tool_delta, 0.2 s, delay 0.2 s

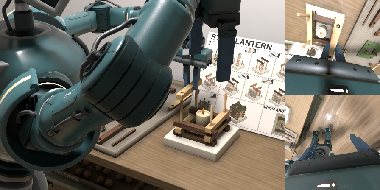R 106 293 728, 0 100 0, 26 0 -96, 110. L 146 619 1336, -1 100 0, -84 -1 53, 19. Base. Camera 799, 0 44 90, 100 1 0

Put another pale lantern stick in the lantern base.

R500500500 L500499512500500500481 B500500500
